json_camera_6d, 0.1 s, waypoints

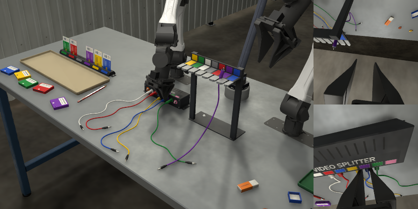R 29 -28 1481, -19 93 32, 72 35 -60, 17. L 314 -123 1073, -59 80 5, 54 44 -71, 40. Camera 769, -1 -86 -51
{"right": {"position": [0.029, -0.028, 1.481], "rotation": [0.673, -0.115, 0.731, 0.716, 0.350, -0.604], "gripper": 0.017}, "left": {"position": [0.314, -0.123, 1.073], "rotation": [0.595, 0.396, 0.699, 0.544, 0.442, -0.714], "gripper": 0.040}}

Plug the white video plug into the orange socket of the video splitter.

{"right": {"position": [0.016, -0.057, 1.469], "rotation": [0.672, -0.098, 0.734, 0.716, 0.338, -0.610], "gripper": 0.017}, "left": {"position": [0.314, -0.124, 1.072], "rotation": [0.593, 0.396, 0.701, 0.547, 0.440, -0.712], "gripper": 0.040}}
